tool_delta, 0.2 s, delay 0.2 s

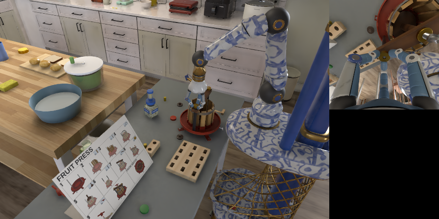R 154 704 958, 0 100 -1, 100 0 3, 24, tips 0 -20 147, 18 10 147, -17 9 147. Base. Camera 1703, -1 61 79, 100 1 0

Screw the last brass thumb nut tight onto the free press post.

R501500499500501505512t500492499i506504499m493504499 B500500500
